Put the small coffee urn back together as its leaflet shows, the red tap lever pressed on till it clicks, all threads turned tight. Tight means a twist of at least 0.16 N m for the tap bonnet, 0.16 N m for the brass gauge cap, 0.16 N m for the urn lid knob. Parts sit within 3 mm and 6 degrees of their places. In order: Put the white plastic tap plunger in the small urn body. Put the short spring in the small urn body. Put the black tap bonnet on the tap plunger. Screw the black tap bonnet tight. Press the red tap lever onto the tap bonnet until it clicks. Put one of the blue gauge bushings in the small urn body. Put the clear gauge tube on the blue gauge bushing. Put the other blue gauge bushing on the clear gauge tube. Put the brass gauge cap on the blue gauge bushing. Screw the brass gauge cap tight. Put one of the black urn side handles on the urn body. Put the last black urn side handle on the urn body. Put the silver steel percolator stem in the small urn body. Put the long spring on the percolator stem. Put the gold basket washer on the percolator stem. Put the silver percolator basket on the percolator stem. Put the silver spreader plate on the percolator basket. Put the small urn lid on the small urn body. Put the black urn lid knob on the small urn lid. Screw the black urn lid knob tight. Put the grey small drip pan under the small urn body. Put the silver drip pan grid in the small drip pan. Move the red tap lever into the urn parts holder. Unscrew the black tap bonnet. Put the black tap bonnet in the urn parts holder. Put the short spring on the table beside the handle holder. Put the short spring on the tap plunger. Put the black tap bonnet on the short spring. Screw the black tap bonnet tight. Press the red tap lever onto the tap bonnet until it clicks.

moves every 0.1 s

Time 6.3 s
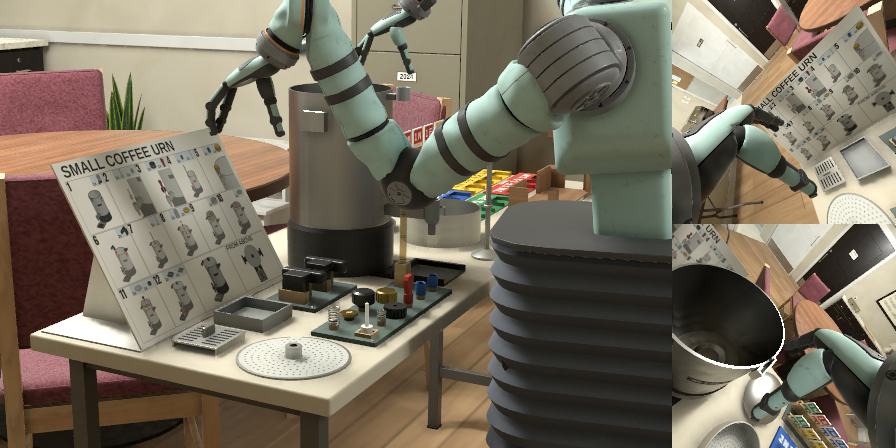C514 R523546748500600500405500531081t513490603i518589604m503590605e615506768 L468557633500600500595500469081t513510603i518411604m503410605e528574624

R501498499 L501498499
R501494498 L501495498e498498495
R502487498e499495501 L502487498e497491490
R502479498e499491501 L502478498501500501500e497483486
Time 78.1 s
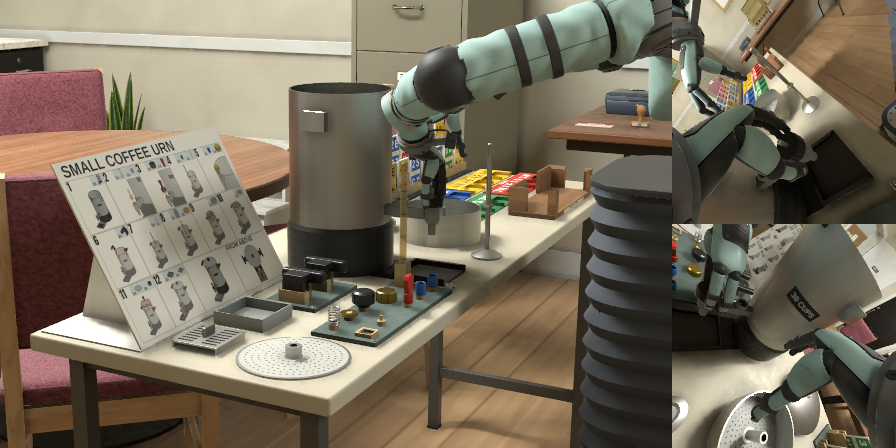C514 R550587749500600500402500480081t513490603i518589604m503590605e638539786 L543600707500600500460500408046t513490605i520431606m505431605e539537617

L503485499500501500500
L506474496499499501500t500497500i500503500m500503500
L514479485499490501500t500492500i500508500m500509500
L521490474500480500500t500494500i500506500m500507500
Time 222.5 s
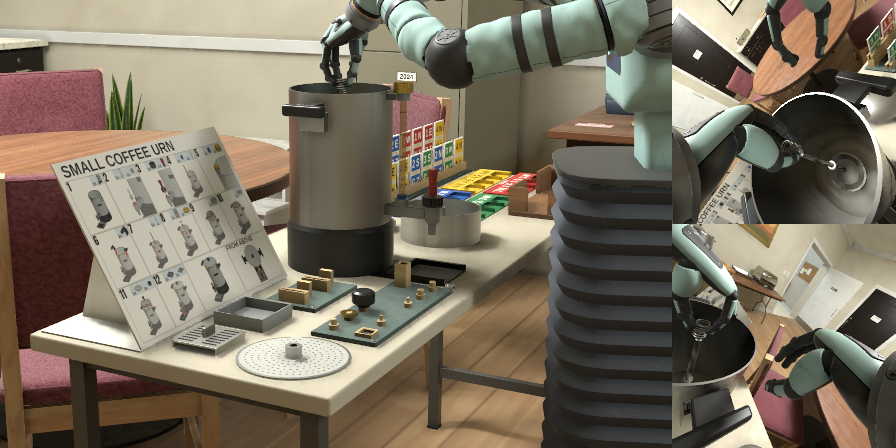C514 R504543763480593470404475487026t513520605i521558605m506559605e598505818 L503550730500600500579500439012t513473604i520450605m505447605e546533650

hold
hold
hold
hold
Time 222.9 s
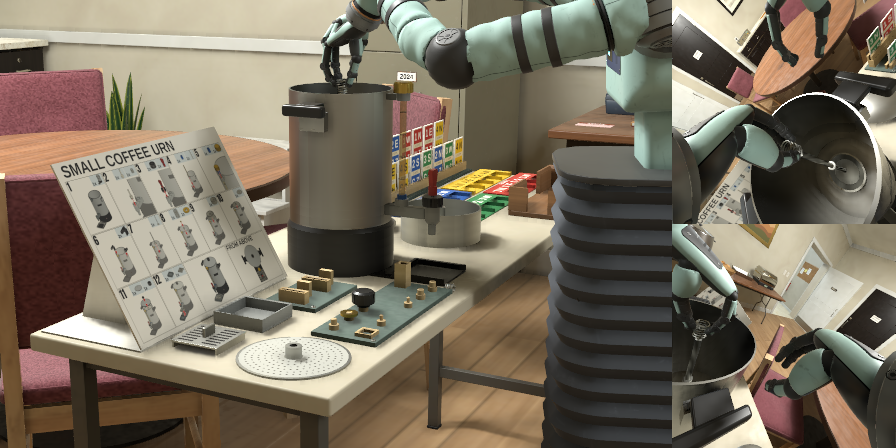C514 R504543764480593470404475487026t513520605i521558605m506559605e599505818 L504550730500600500579500439012t513473604i520450605m505447605e546533650

L501499497
L501499496
hold
hold
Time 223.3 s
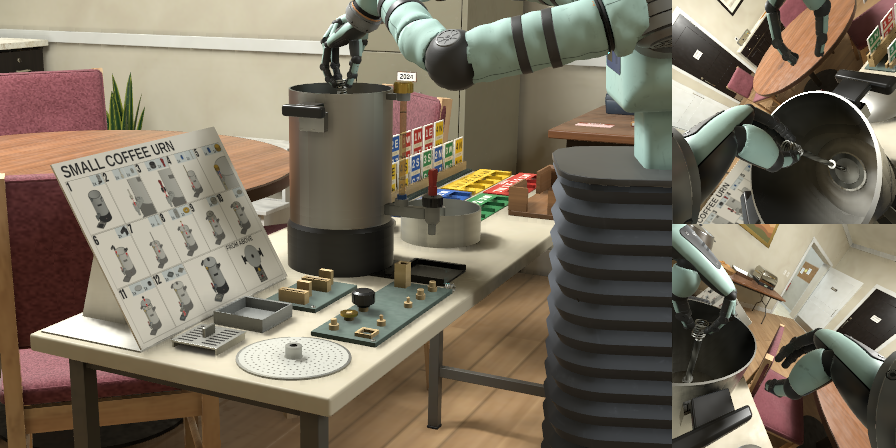C514 R504543763480593470404475487026t513520605i521558605m506559605e598505818 L503550729500600500579500439012t513473604i520450605m505447605e546533650

Lt500494499m500505498
hold
L501499499500500502500
L502500499501500504500
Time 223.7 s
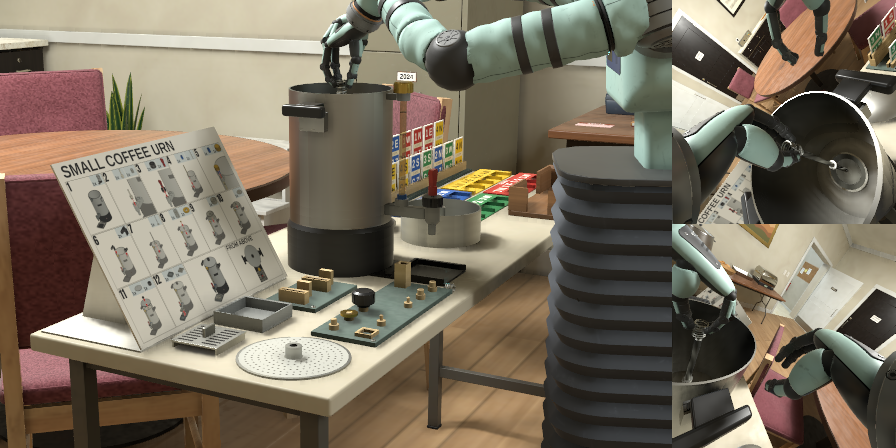C514 R504543764480593470404475487026t513520605i521558605m506559605e598505818 L503550729498600500579502439012t513473605i520450605m505447605e546533650

L502501499501500504500
L501501499
L501503499
L501505499
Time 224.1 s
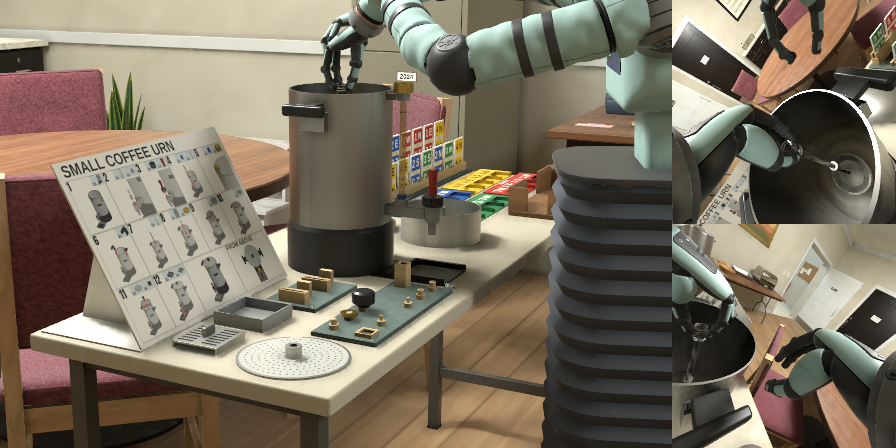C514 R504543763480593470404475487026t513520605i521558605m506559605e598505818 L503552730495600501579504439012t513473605i520450605m505447605e546535649

L501510499
L501516498
L501522498
L501528499
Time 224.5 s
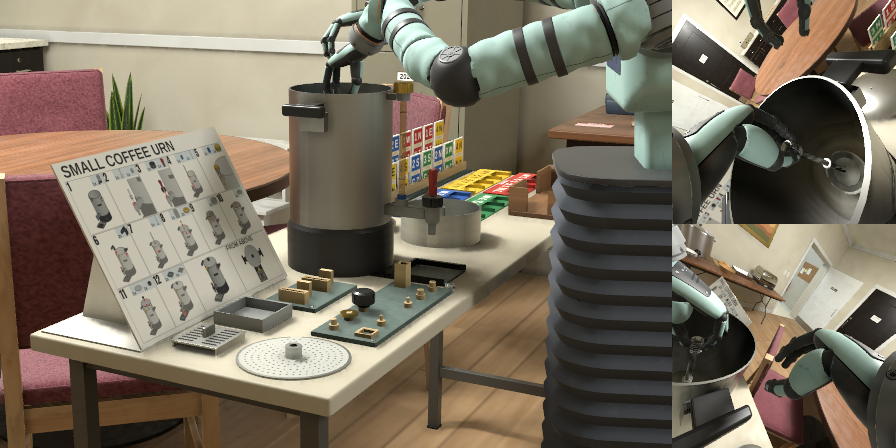C514 R504543764480593470404475487026t513520605i521558605m506559605e598505818 L503561729495600501579504439012t513473605i520450605m505447605e548539648

L501528499
L502524499
L502516499
L501506499
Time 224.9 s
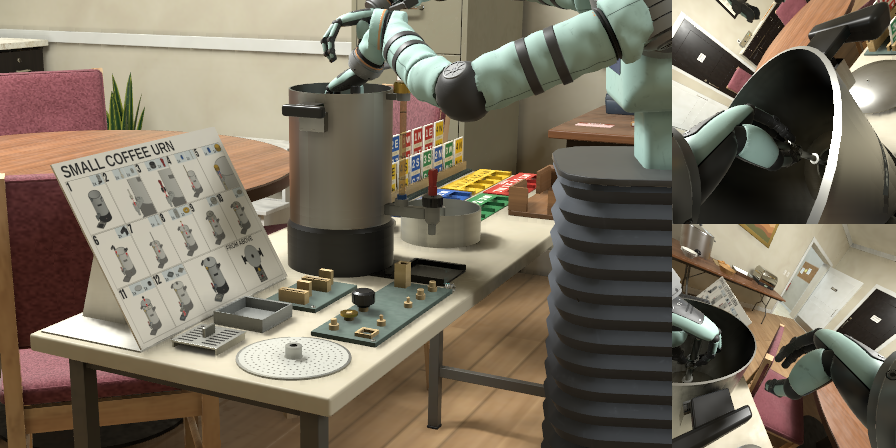C514 R504543764480593470404475487026t513520605i521558605m506559605e598505818 L503570730495600501579504439012t513473605i520450605m505447605e550545647

hold
hold
Lt500495499i500502500m500503499
Lt500498500i500501500m500501500
Lt500501500i500499500m500499500
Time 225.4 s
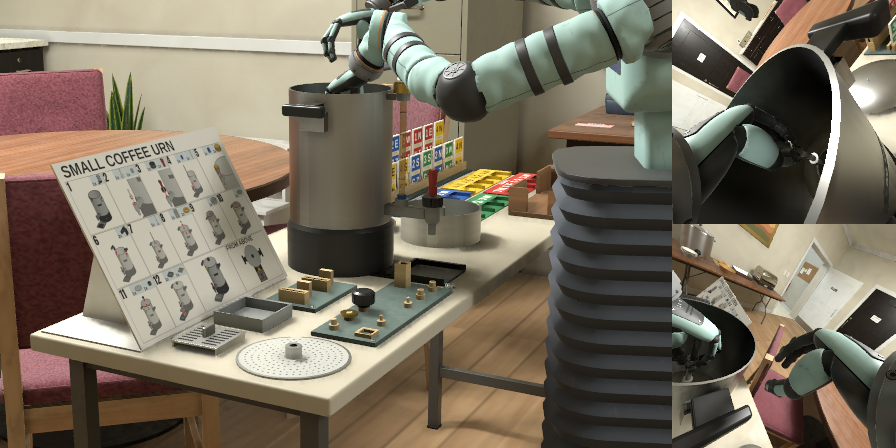C514 R504543764480593470404475487026t513520605i521558605m506559605e598505818 L503571730495600501579504439013t513474605i521450606m505447605e550545647

Lt500501500i500498500m500499500
Lt500502500i500498500m500498500
Lt500502500i500497500m500497500
Lt500506500i500494500m500494500
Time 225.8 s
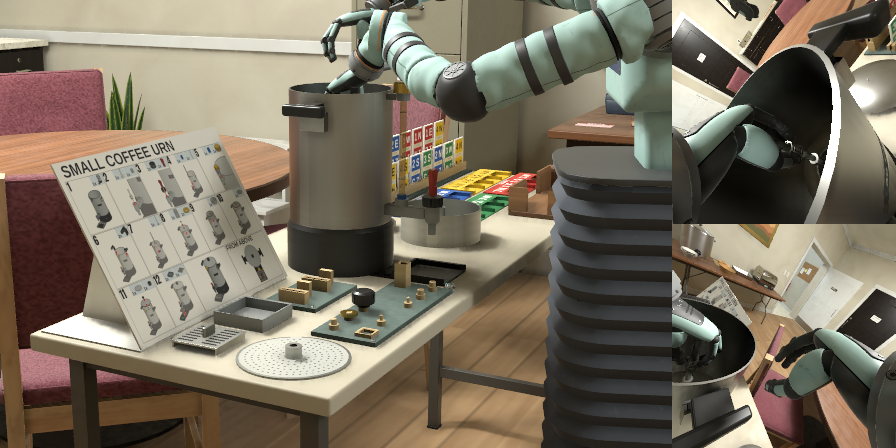C514 R504543764480593470404475487026t513520605i521558605m506559605e598505818 L503571730495600501579504439017t513476605i521447606m506445605e550545647

Lt500508500i500491500m500493500
Lm500495500
hold
hold
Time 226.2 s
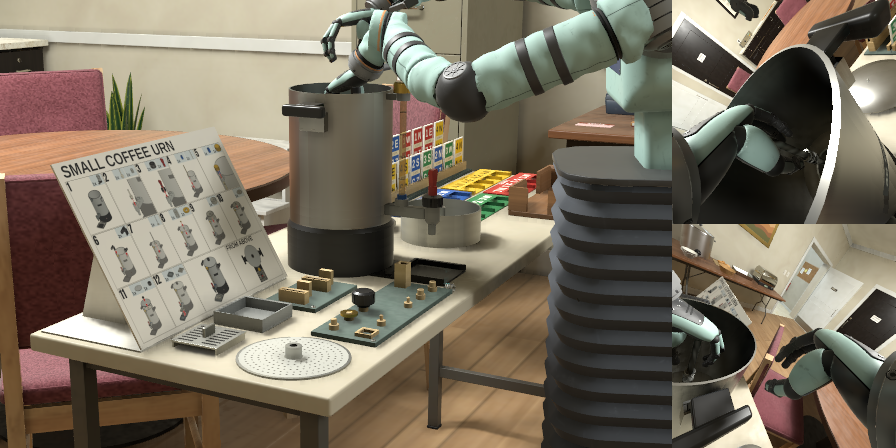C514 R504543764480593470404475487026t513520605i521558605m506559605e598505818 L503571730495600501579504439032t513483605i521439606m506438605e550545647

hold
Li499500500
hold
L501496498
L501484498
L501471499
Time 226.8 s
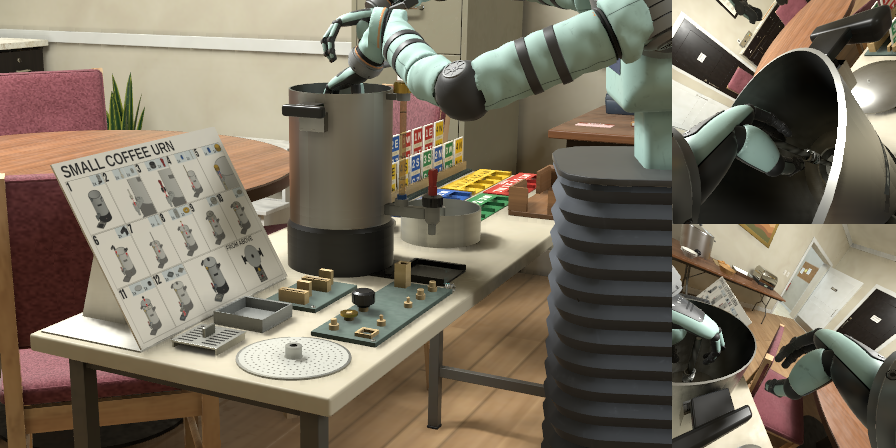C514 R504543764480593470404475487026t513520605i521558605m506559605e598505818 L503568729495600501579504439033t513484605i520438606m506438605e549544647

L502461498
L502457494t500501500i500498500m500498500
L503462478t500503500i500496500m500496500
L505470460
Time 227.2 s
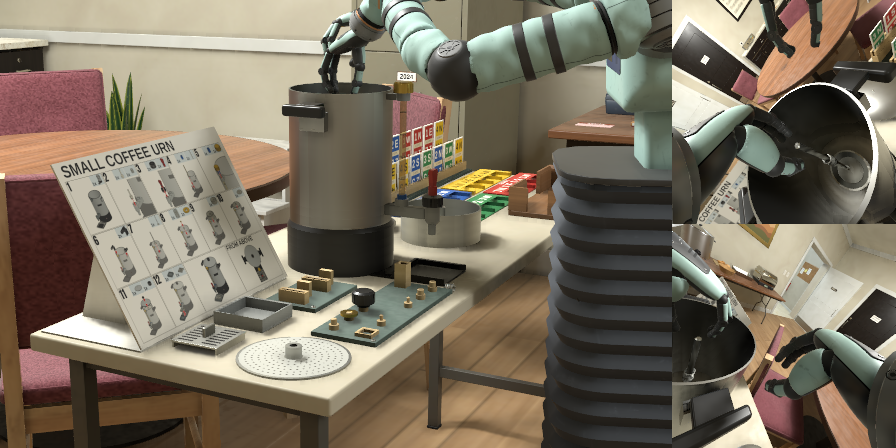C514 R504543764480593470404475487026t513520605i521558605m506559605e598505818 L504551726495600501579505439035t513484605i520437606m506437606e546537645

L505480449
L504489445
L504501445
L504512447
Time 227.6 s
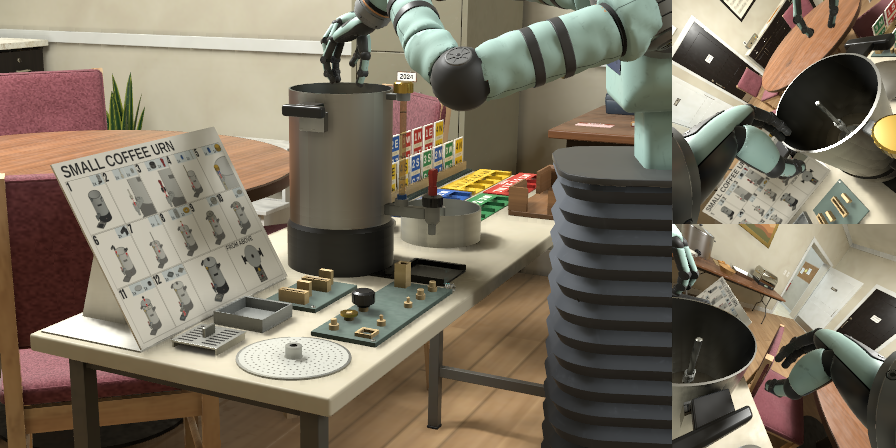C514 R504543763480593470404475487026t513520605i521558605m506559605e598505818 L505547703494600501579505439039t513486605i520435606m506434606e547539625

L503524452499500498500
L502533457e521527466
L501540462
L501543466
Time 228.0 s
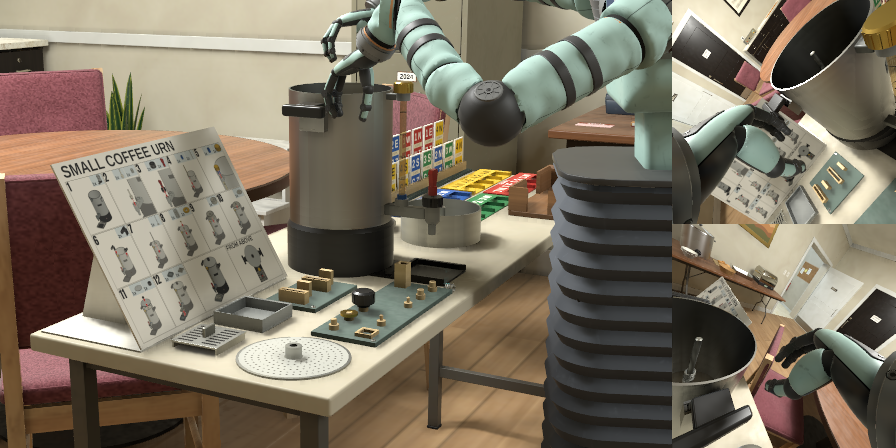C514 R504543763480593470404475487026t513520605i521558605m506559605e598505818 L506561684496600501579504439039t513486605i520435606m506434606e556550609

L500544468500500499500
L501544468500500498500
L501544468
L500544469
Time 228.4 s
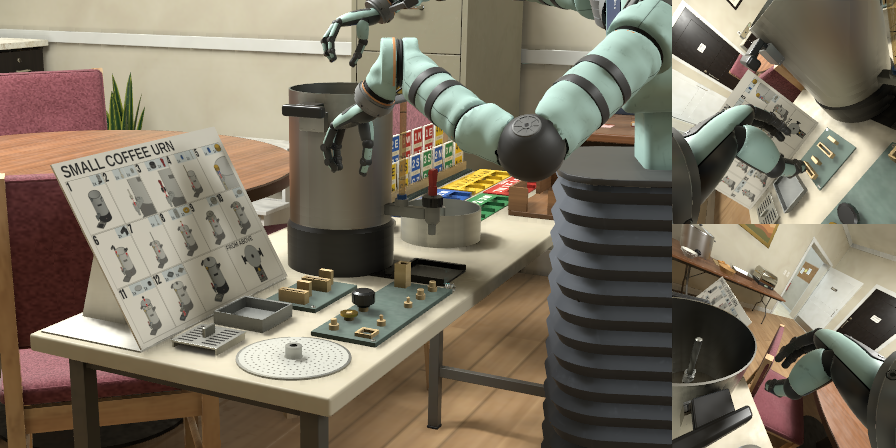C514 R504543763480593470404475487026t513520605i521558605m506559605e598505818 L506581670498600501579502439039t513486605i520435606m506434606e568559599

L500544469499500500500e526517488
L501544469499500499500e525515490
L501544468
L500544468
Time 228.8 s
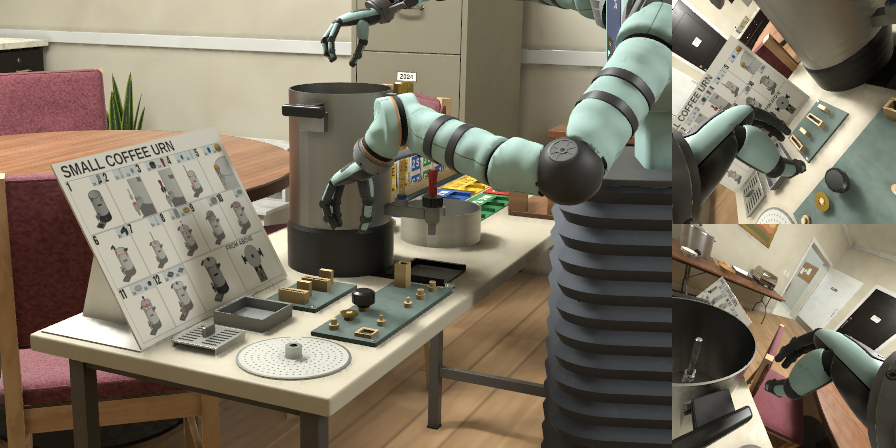C514 R504543763480593470404475487026t513520605i521558605m506559605e598505818 L505601656499600501579501439039t513486605i520435606m506434606e579566593

L500543469
L500541470
L501533476500500499500
L501524483
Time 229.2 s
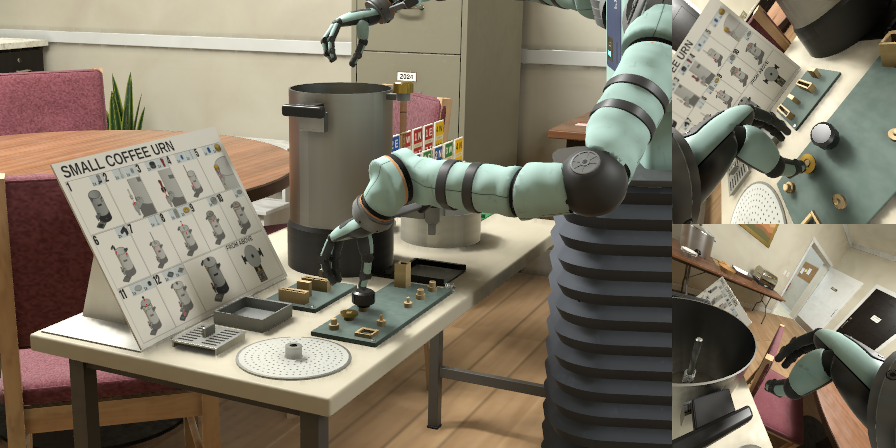C514 R504543763480593470404475487026t513520605i521558605m506559605e598505818 L505620643500600501579500439039t513486605i520435606m506434606e586568591

L501512490
L501502497
hold
hold
hold
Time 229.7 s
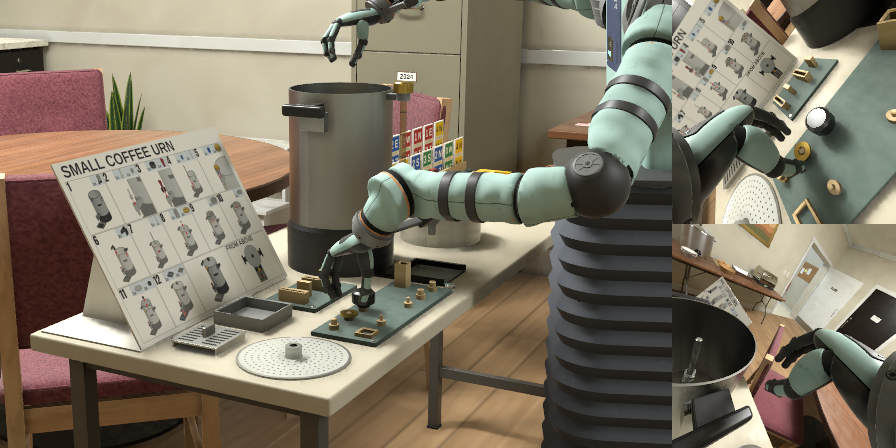C514 R504543763480593470404475487026t513520605i521558605m506559605e598505818 L505623641500600500579500439039t513486605i520435606m506434606e586569591

hold
L501498502
hold
hold
hold
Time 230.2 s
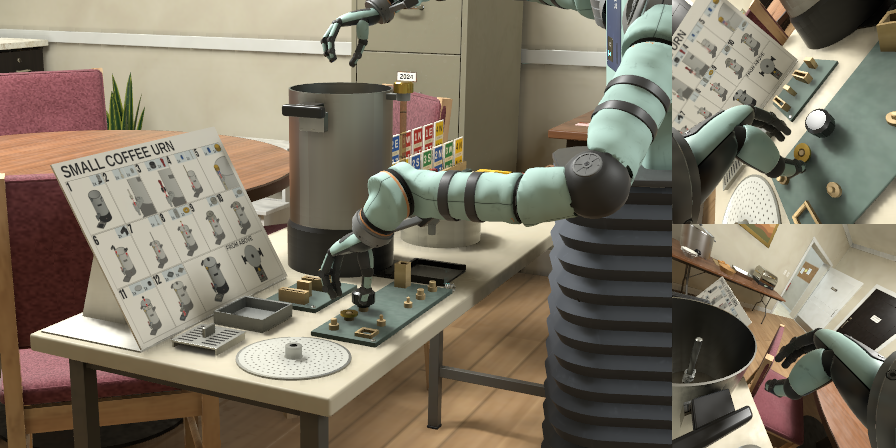C514 R504543763480593470404475487026t513520605i521558605m506559605e598505818 L505623641500600500579500439039t513486605i520435606m506434606e586569591

L501506500
L501513500499499501500
L501515500
L501513500500500500500
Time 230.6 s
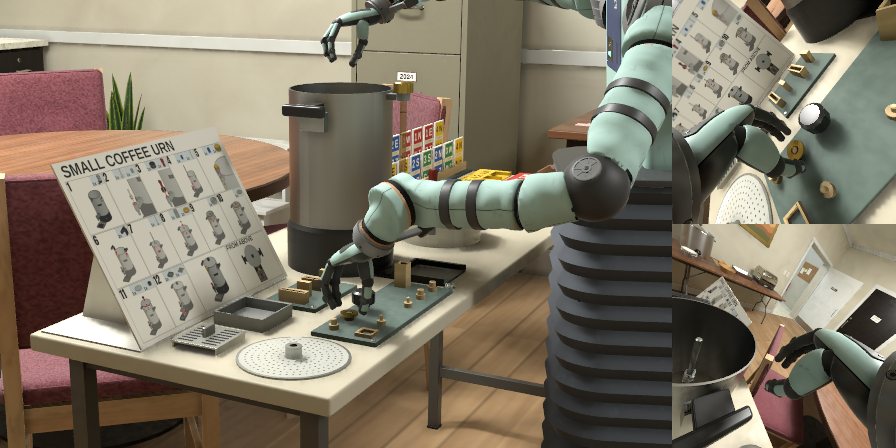C514 R504543763480593470404475487026t513520605i521558605m506559605e598505818 L505628641499600500580500440039t513486605i520435606m506434606e587571593

L501506500
L501500500
hold
Lt500495500i500503500m500503500
Lt500492500i500505500m500506500
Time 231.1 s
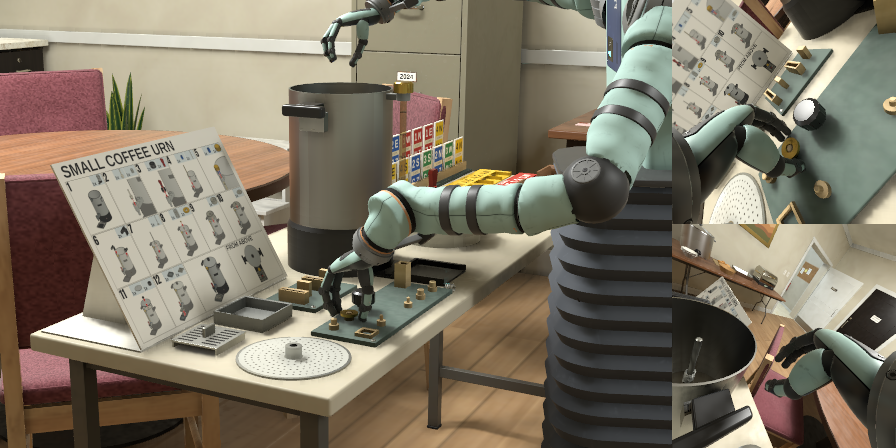C514 R504543763480593470404475487026t513520605i521558605m506559605e598505818 L505630641500600500580500440036t513484605i520436606m506436606e587571594

Li500505500
Lt500493500i500506500m500506500
Lt500494500i500506500m500506500
Lt500499500i500506500m500506500
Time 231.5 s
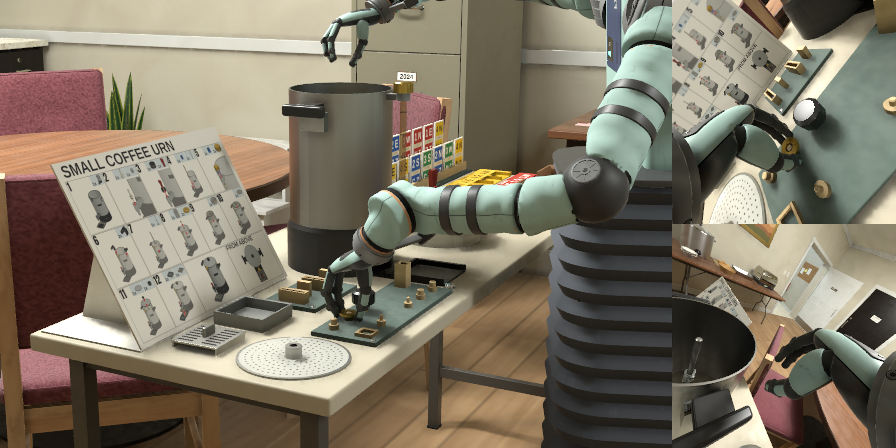C514 R504543763480593470404475487026t513520605i521558605m506559605e598505818 L505630641500600500580500440024t513478606i520442606m506442606e587571594

Lt500497499i500502500m500501500
Lt500492498i500502499m500502499
Lt501487497i500503499m500503498
hold
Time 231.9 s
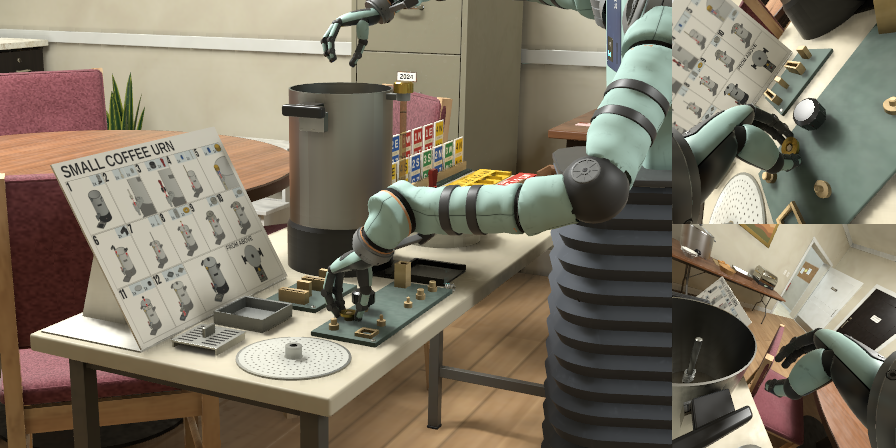C514 R504543763480593470404475487026t513520605i521558605m506559605e598505818 L505630641500600500580500440022t512477605i520443606m506443606e587571594

Li499505499m500505498
hold
hold
L500485501
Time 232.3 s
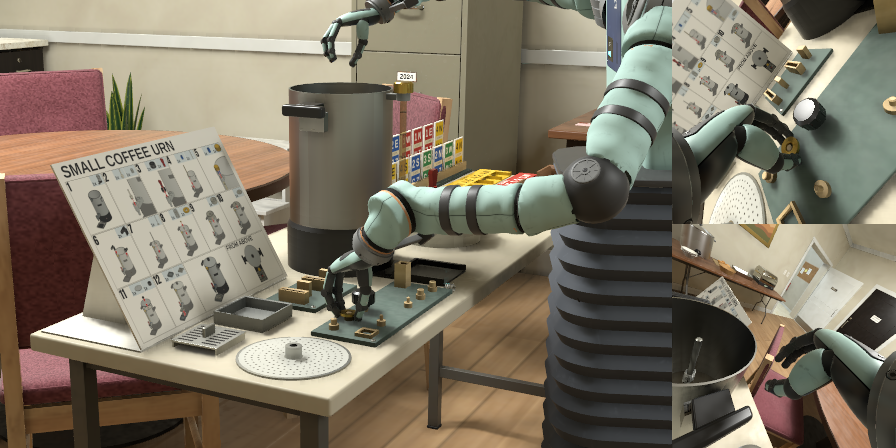C514 R504543763480593470404475487026t513520605i521558605m506559605e598505818 L505629641500600500580500440022t512477605i520443606m506443605e587571594

L500471504
L500462513
L499457522
L498455526e483494506
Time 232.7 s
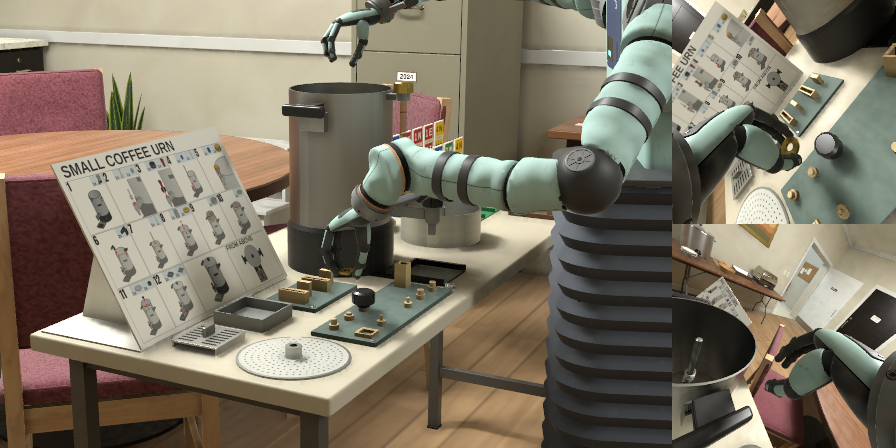C514 R504543763480593470404475487026t513520605i521558605m506559605e598505818 L504612648499600500580500440022t512477605i520443606m506443605e584567592

L497454529
L497454530
L497455530
L498455530
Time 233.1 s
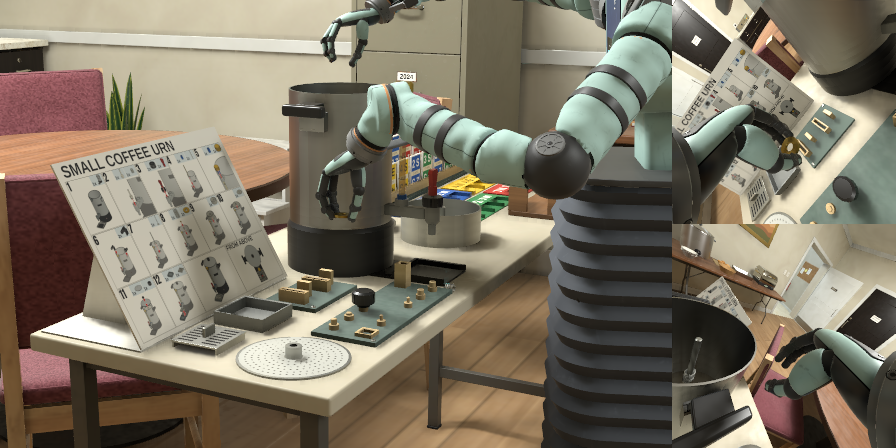C514 R504543763480593470404475487026t513520605i521558605m506559605e598505818 L503593662500600499580500440022t512477605i520443606m506443605e574563596

L498454530
L497454529
L497455529
L498455529
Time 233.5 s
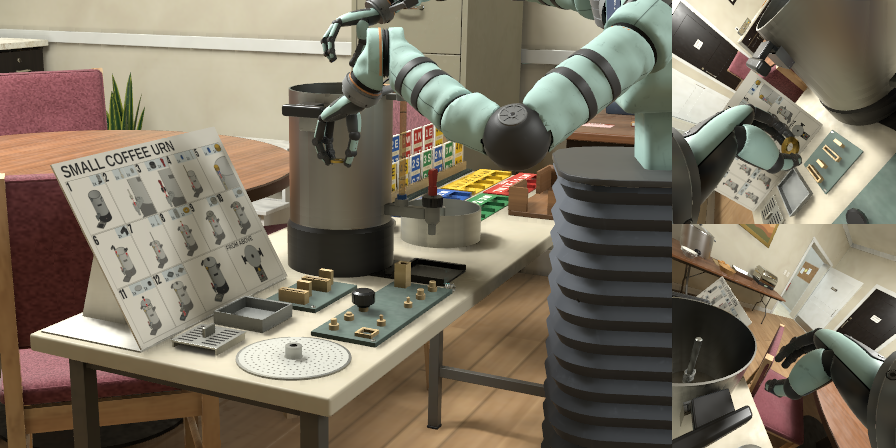C514 R504543763480593470404475487026t513520605i521558605m506559605e598505818 L501573675500600500580500440022t512477605i520443606m506443605e562555603

L498455530e475479526
L498457532
L499460535
L501464540
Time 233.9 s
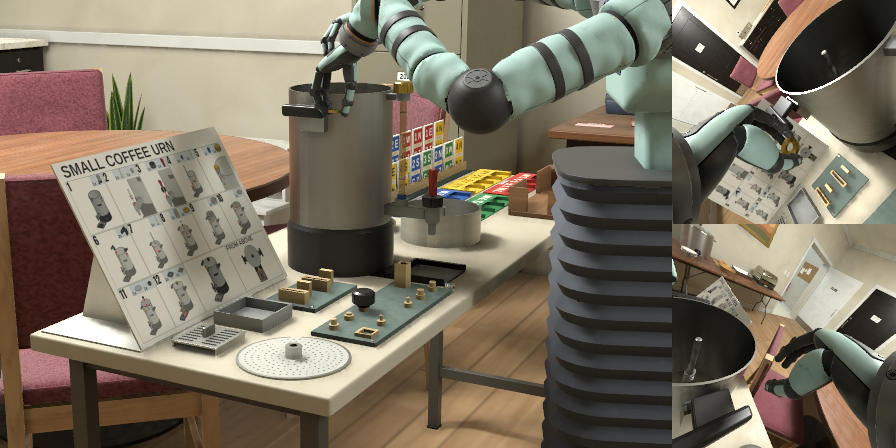C514 R504543763480593470404475487026t513520605i521558605m506559605e598505818 L500555690500600499580500440022t512477605i520443606m506443605e551544615

L502469543
L503475546
L504480548
L505487550
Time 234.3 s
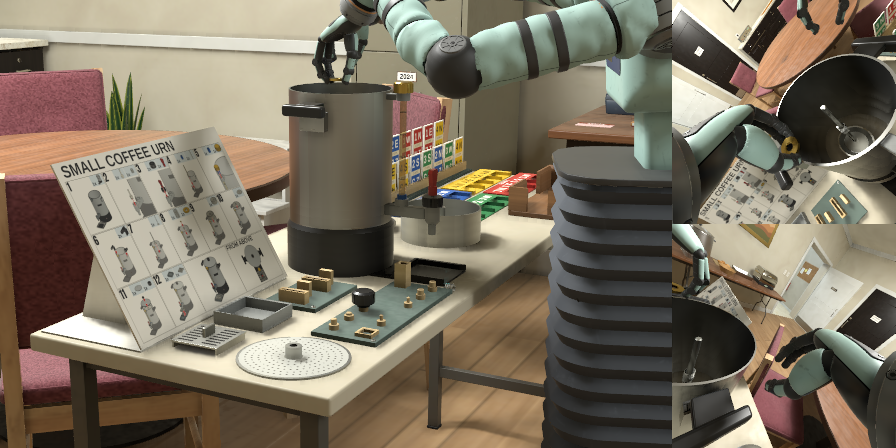C514 R504543764480593470404475487026t513520605i521558605m506559605e598505818 L501545712500600499580499440022t512477605i520443606m506443605e545534633

L506494549
L505504542
L505513532
L503520516t502490498
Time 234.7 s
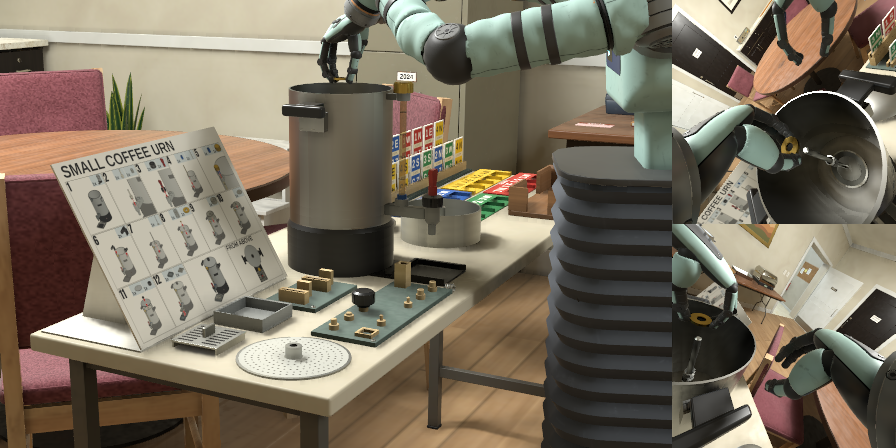C514 R504543764480593470404475487026t513520605i521558605m506559605e598505818 L503549729500600499580499440022t513477605i520443606m506443605e545531649

L501522503
L501513498
hold
L501499499500500501500
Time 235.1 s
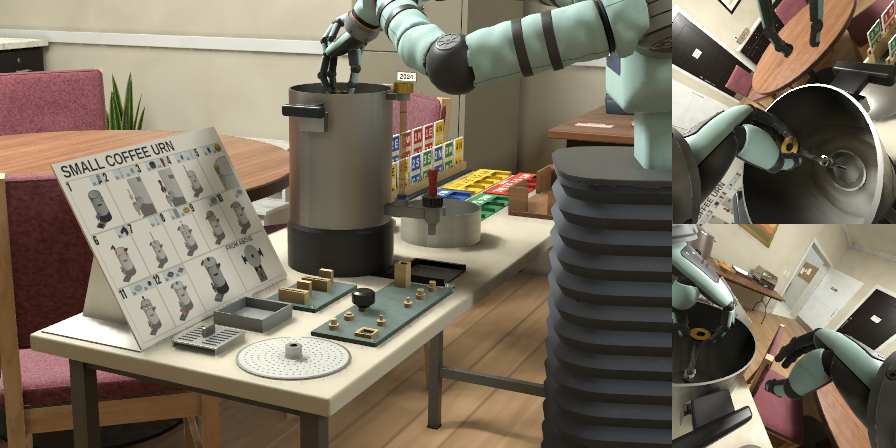C514 R504543763480593470404475487026t513520605i521558605m506559605e598505818 L503554729500600500580500440022t513477605i520443606m506443605e546535649

L501499499
hold
hold
hold
L501498497
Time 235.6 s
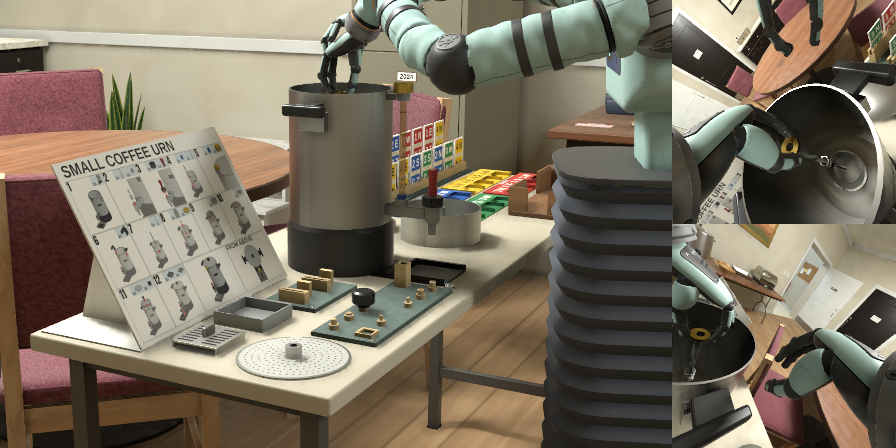C514 R504543764480593470404475487026t513520605i521558605m506559605e598505818 L503554729499600499580500440022t513477605i520443606m506443605e546535649

L501499497
hold
L502498498
hold
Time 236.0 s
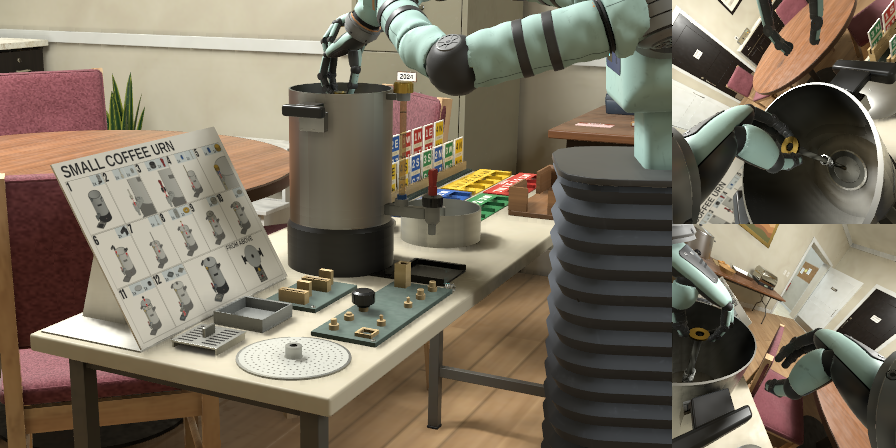C514 R504543764480593470404475487026t513520605i521558605m506559605e598505818 L503554729499600499580500440022t513477605i520443606m506443605e546535649

hold
L500500499502500499500
L500501499503500499500
L501501499
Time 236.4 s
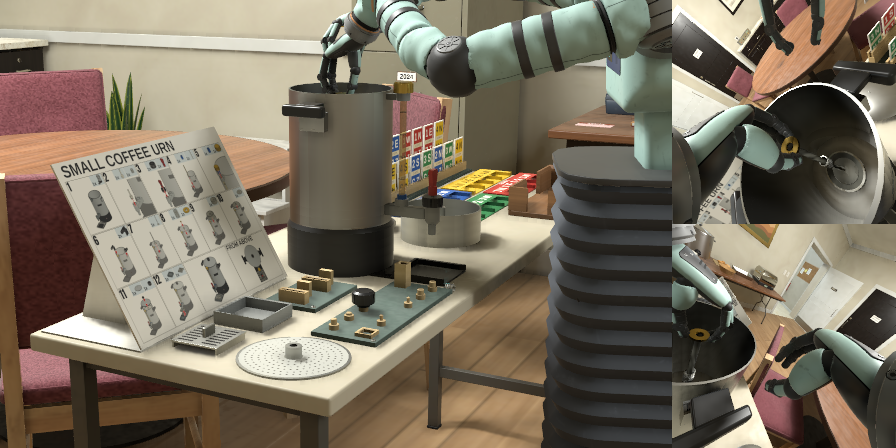C514 R504543764480593470404475487026t513520605i521558605m506559605e598505818 L503555729500600502580501440022t513477605i520443606m506443605e547536648

L501500499
L502501499
L502501499
L501501499
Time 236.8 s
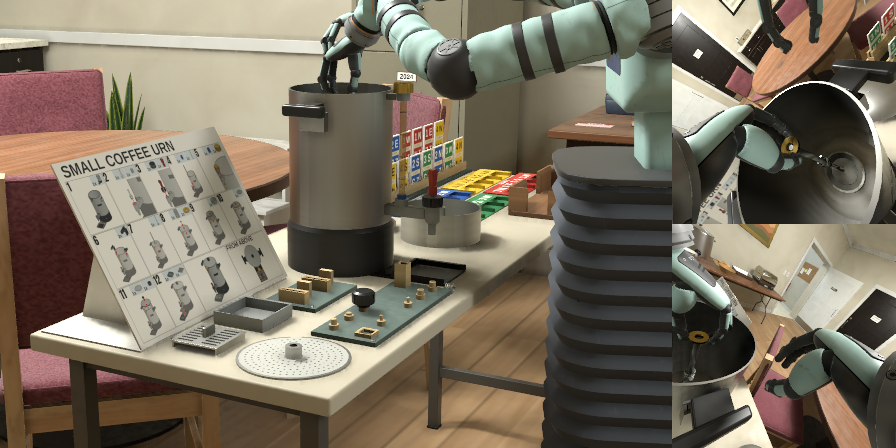C514 R504543764480593470404475487026t513520605i521558605m506559605e598505818 L503556729500600502580501440022t513477605i520443606m506443605e547536648

L501502498
Lt500490497m499504499
hold
hold
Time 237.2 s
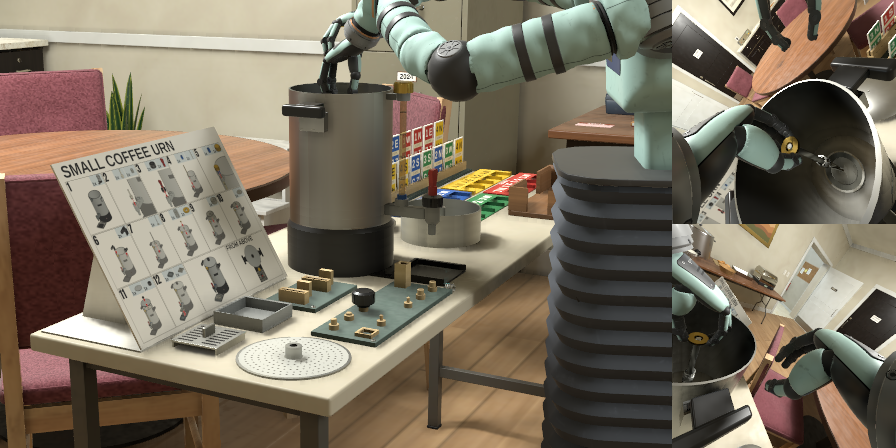C514 R504543764480593470404475487026t513520605i521558605m506559605e598505818 L503557729500600502580501440022t513477605i520443606m505443605e547537648

L501512499
L501526499
L501529499
L501525499
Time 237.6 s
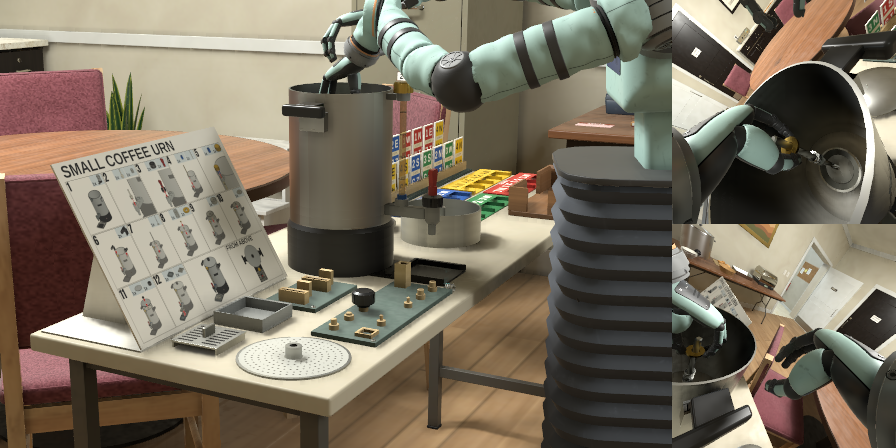C514 R504543764480593470404475487026t513520605i521558605m506559605e598505818 L503566729500600502580501440022t513477605i520443606m505443605e549542647

L502514499
hold
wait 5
L501498499
hold
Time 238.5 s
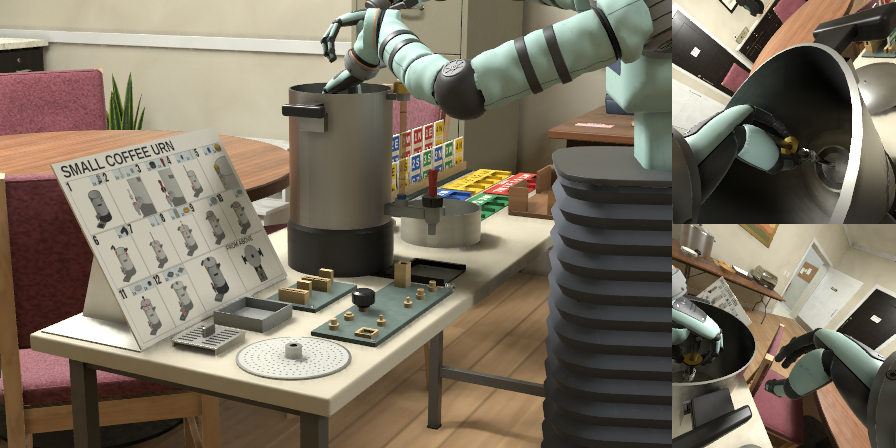C514 R504543764480593470404475487026t513520605i521558605m506559605e598505818 L503570729500600502580501440022t513477605i520443606m505443605e549544647

hold
Re499505500
Re499517501
R501499498e497527500
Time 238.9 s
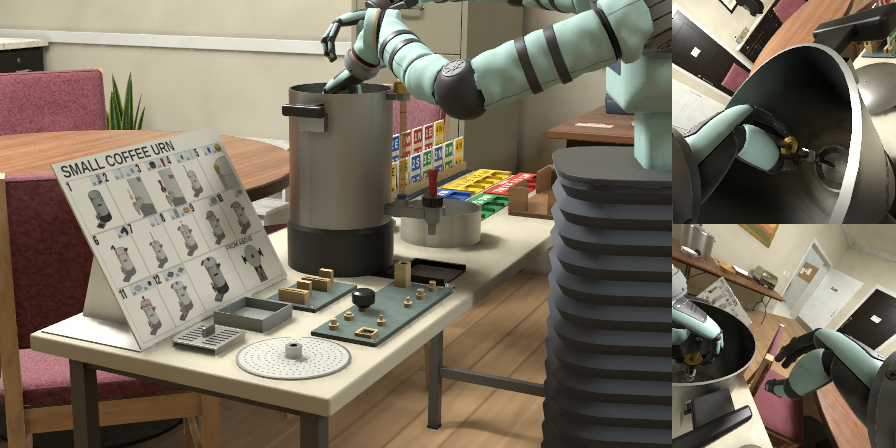C514 R504543763480593470404475487026t513520605i521558605m506559605e598508818 L503570729500600502580501440022t513477605i520443606m505443605e549544647

Re497531499
Re496533497
R501498498e496535495 Lt500491498i499506498m501504499
Re493536491
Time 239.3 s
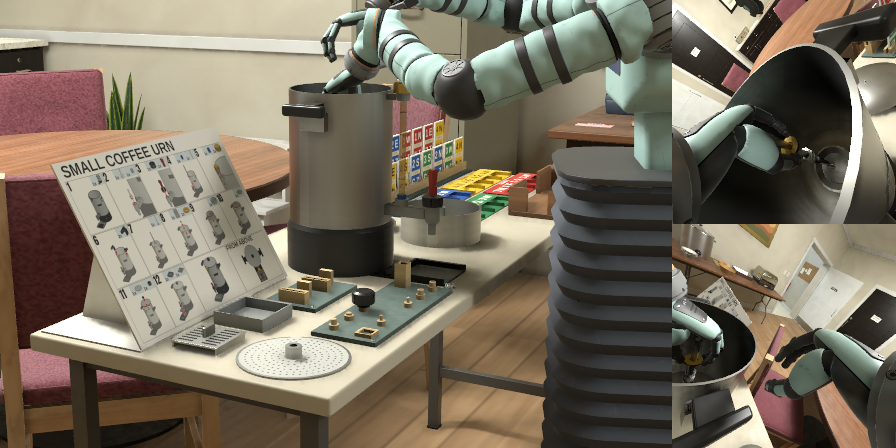C514 R504543763480593470404475487026t513520605i521558605m506559605e597522817 L503570729500600502580501440022t512477605i520443605m505443605e549544647

Re493538488
Re494531489
R501499499
hold
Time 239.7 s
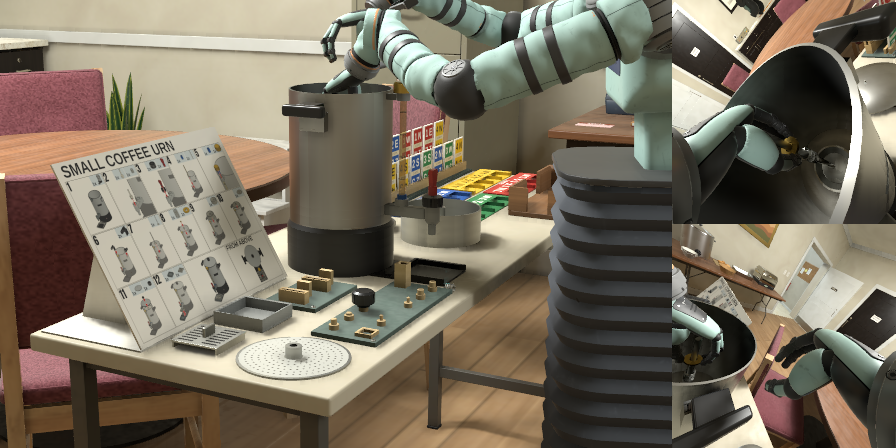C514 R504543764480593470404475487026t513520605i521558605m506559605e595534814 L503570729500600502580501440022t512477605i520443605m506443606e549544647

hold
hold
Lt501494499i500503499m500502499
Lt500499500i500501500m500501500
Lt500501500i500499500m500499500
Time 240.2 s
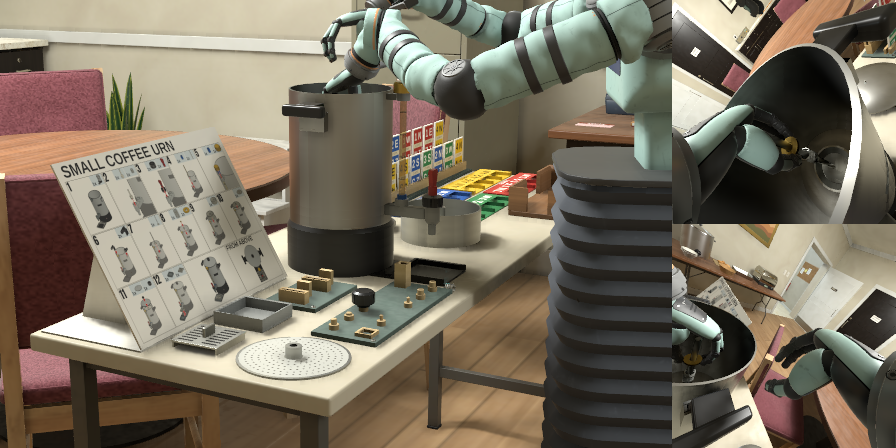C514 R504543763480593470404475487026t513520605i521558605m506559605e595534814 L503570729500600502580501440023t512478605i520442605m506442606e549544647

Lt500501500i500498500m500498500
Lt500502500i500498500m500498500
Lt500502500i500497500m500497500
Lt500508500i500493500m500493500
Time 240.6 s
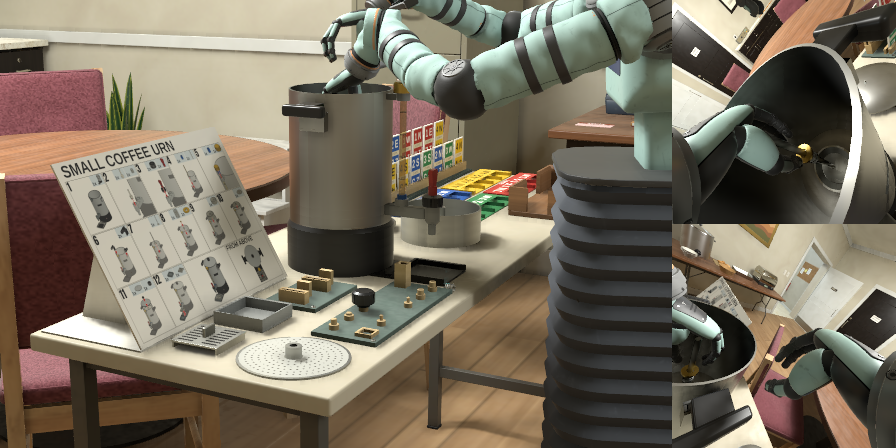C514 R504543763480593470404475487026t513520605i521558605m506559605e595534814 L503570729500600502580501440028t512480605i520440605m506439606e549544647

hold
Lt501506499i500496500
hold
hold
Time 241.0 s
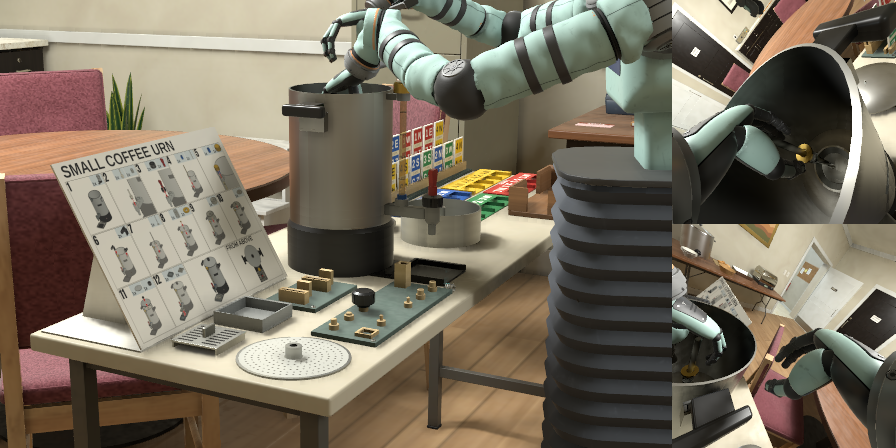C514 R504543763480593470404475487026t513520605i521558605m506559605e595534814 L503570729500600502580501440040t513487604i520435605m506434606e549544647

hold
R504503501501500500500t500497499i499503500m499502500 L501494499
R508513508503499499500 L501482498
R514524515504498497500 L499470493501500500500
